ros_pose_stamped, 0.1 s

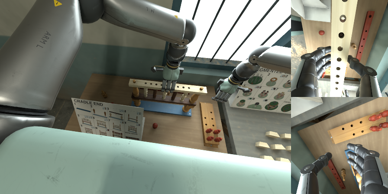R 541 -398 930, 0 0 -100, -97 26 0, 40, tips 0 -29 145, 23 28 146, 0 28 146, -23 28 146. L 500 -63 1031, -4 1 -100, 100 0 -4, 37, tips 0 27 146, 23 -27 148, 0 -27 148, -23 -28 147. Base. Head 8 60. Camera 122 6 1542, 49 7 -87, 14 -99 0
right_pose: {position: {x: 0.5412, y: -0.3975, z: 0.9299}, orientation: {x: -0.608, y: 0.794, z: 0.002, w: 0.001}}
right_gripper: {position: 0.0397}
right_thumb: {thumb_x: 0.0000, thumb_y: -0.0294, thumb_z: 0.1449}
right_index: {index_x: 0.0230, index_y: 0.0278, index_z: 0.1464}
right_middle: {middle_x: 0.0000, middle_y: 0.0280, middle_z: 0.1465}
right_ring: {ring_x: -0.0230, ring_y: 0.0281, ring_z: 0.1465}
left_pose: {position: {x: 0.5000, y: -0.0627, z: 1.0309}, orientation: {x: -0.706, y: -0.708, z: 0.014, w: 0.018}}
left_gripper: {position: 0.0369}
left_thumb: {thumb_x: 0.0000, thumb_y: 0.0271, thumb_z: 0.1458}
left_index: {index_x: 0.0230, index_y: -0.0274, index_z: 0.1476}
left_middle: {middle_x: 0.0000, middle_y: -0.0275, middle_z: 0.1475}
left_ring: {ring_x: -0.0230, ring_y: -0.0276, ring_z: 0.1474}
base: {forward: 0.0000, left: 0.0000, turn_left: 0.000}
head: {pan: 0.136, tilt: 1.048}

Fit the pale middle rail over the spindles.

right_pose: {position: {x: 0.5414, y: -0.3977, z: 0.9298}, orientation: {x: -0.608, y: 0.794, z: 0.002, w: 0.001}}
right_gripper: {position: 0.0399}
right_thumb: {thumb_x: 0.0000, thumb_y: -0.0287, thumb_z: 0.1448}
right_index: {index_x: 0.0230, index_y: 0.0276, index_z: 0.1462}
right_middle: {middle_x: 0.0000, middle_y: 0.0284, middle_z: 0.1465}
right_ring: {ring_x: -0.0230, ring_y: 0.0279, ring_z: 0.1465}
left_pose: {position: {x: 0.4996, y: -0.0622, z: 1.0270}, orientation: {x: -0.706, y: -0.708, z: 0.016, w: 0.015}}
left_gripper: {position: 0.0223}
left_thumb: {thumb_x: 0.0000, thumb_y: 0.0114, thumb_z: 0.1409}
left_index: {index_x: 0.0230, index_y: -0.0193, index_z: 0.1460}
left_middle: {middle_x: 0.0000, middle_y: -0.0191, middle_z: 0.1456}
left_ring: {ring_x: -0.0230, ring_y: -0.0188, ring_z: 0.1454}
base: {forward: 0.0001, left: 0.0000, turn_left: 0.000}
